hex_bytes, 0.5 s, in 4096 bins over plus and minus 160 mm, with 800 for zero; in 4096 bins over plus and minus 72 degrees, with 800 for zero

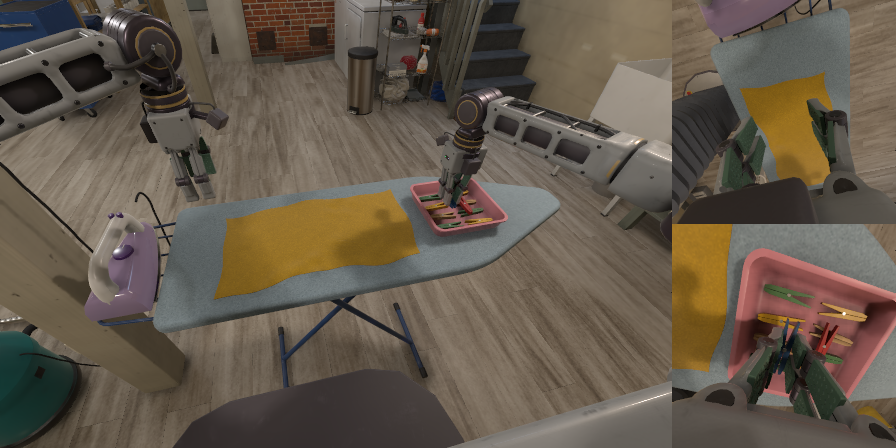R 304 493 601, 1 100 -1, 98 0 21, 15. L -262 338 454, 0 100 1, -26 -1 96, 69. Camera 1447, 0 71 70, 100 0 0

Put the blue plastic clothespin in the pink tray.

8048069C88008047FFC7480080480280080080062A
